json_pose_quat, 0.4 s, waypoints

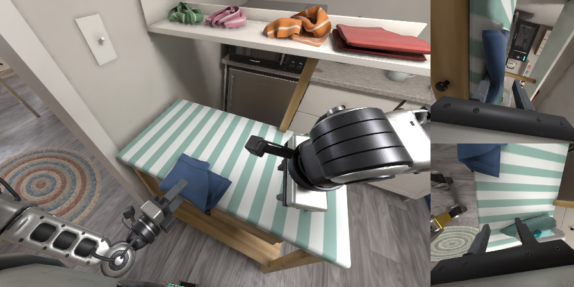R 304 -109 1037, 32 -2 -95, 94 -5 32, 54. L 316 137 901, 90 -43 -12, 12 -4 99, 46. Base. Head 9 49. Camera 117 12 1353, 65 10 -75, 15 -99 0
{"right": {"position": [0.304, -0.109, 1.037], "rotation": [0.120, 0.715, 0.680, 0.112], "gripper": 0.054}, "left": {"position": [0.316, 0.137, 0.901], "rotation": [0.564, 0.630, 0.404, 0.350], "gripper": 0.046}, "base": [0.000, 0.000, 0.000], "head": [0.149, 0.850]}

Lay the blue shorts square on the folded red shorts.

{"left": {"position": [0.321, 0.136, 0.900], "rotation": [0.560, 0.635, 0.406, 0.344], "gripper": 0.043}, "head": [0.149, 0.849]}
